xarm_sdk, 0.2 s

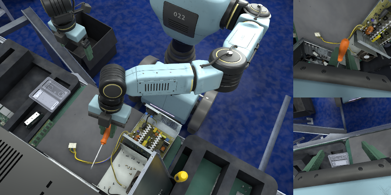R 415 -249 968, 0 0 -100, 0 100 0, 110. L 600 10 929, 37 1 -93, -20 98 -6, 21. Camera 740 235 1633, -39 -23 -89, -51 86 0
right.set_servo_cartesian([414.9, -248.8, 967.7, 180.0, 0.0, 179.9])
right.set_gripper_position(850)
left.set_servo_cartesian([600.2, 10.3, 929.4, -176.1, 21.2, -167.1])
left.set_gripper_position(159)

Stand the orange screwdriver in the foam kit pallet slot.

right.set_servo_cartesian([415.0, -249.0, 967.7, 180.0, 0.0, 179.9])
left.set_servo_cartesian([594.9, 15.9, 945.4, -170.2, 22.4, -150.4])
left.set_gripper_position(3)
